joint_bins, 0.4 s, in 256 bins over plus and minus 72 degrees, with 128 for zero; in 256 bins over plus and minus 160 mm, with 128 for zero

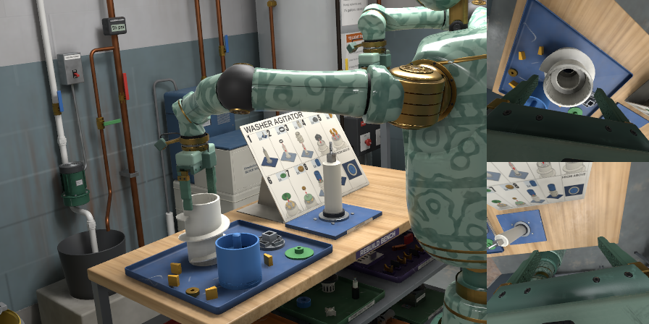R joints 137 63 -119 111 -107 111 -173, 426 -331 318, 0 0 -100, 0 -100 0, 110. L joints 107 36 -117 72 131 -86 -110, 581 283 164, 0 0 -100, 23 -97 0, 108. Torso joints 337. Base. Camera -400 1300 613, 62 -75 -25, -78 -62 -8

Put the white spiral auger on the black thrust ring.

128 128 128 128 128 128 128 255 126 128 128 127 126 130 127 250 128 128 128 128
